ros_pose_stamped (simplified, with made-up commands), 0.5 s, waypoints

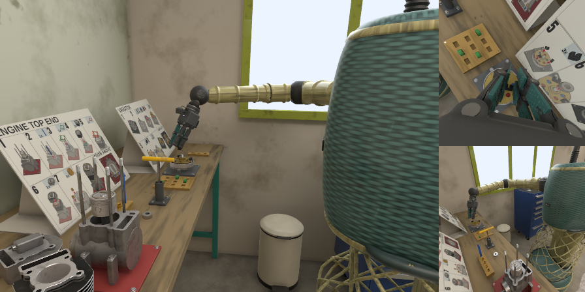R 813 -280 130, 25 43 -87, 86 -52 0, 16. Base. Camera 164 753 422, 39 -89 -24, -92 -40 2
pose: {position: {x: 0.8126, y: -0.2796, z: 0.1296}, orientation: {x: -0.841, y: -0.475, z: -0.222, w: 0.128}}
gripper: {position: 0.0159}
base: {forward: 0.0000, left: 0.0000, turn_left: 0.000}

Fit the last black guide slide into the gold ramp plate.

pose: {position: {x: 0.8055, y: -0.2434, z: 0.1076}, orientation: {x: -0.753, y: -0.605, z: -0.203, w: 0.164}}
gripper: {position: 0.0091}
base: {forward: 0.0001, left: 0.0000, turn_left: 0.001}
